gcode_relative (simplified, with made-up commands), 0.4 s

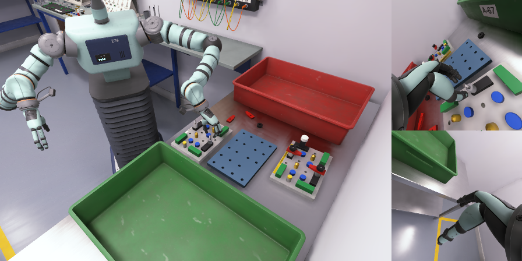R 509 -292 192, 0 0 -100, 100 0 0, 81, tips 13 -10 103, 18 89 104, 3 90 105. L 594 329 83, 0 0 -100, -79 -62 0, 30, tips 12 -18 104, 20 -60 105, 6 -61 105. Base. Camera 1290 37 783, -71 23 -67, 33 94 -3

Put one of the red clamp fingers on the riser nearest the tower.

T2 G91 G1 X-33.1 Y71.8 Z7.5 A0.0 B-0.2 C16.2 S34.1
